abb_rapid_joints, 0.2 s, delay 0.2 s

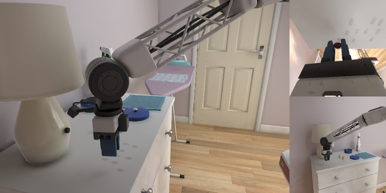R joints -36 24 18 76 0 62 26, 808 568 68, 0 0 -100, 17 -98 0, 21. Camera 585 1021 376, 26 -91 -32, -96 -27 -1
MoveAbsJ [-35.8,23.5,18.0,76.2,0.2,62.2,25.6], vmax, fine, tool0;
g_MoveTo 20.5;

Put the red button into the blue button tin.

MoveAbsJ [-29.9,22.0,18.6,77.9,0.0,61.5,19.9], vmax, fine, tool0;
g_MoveTo 0.3;
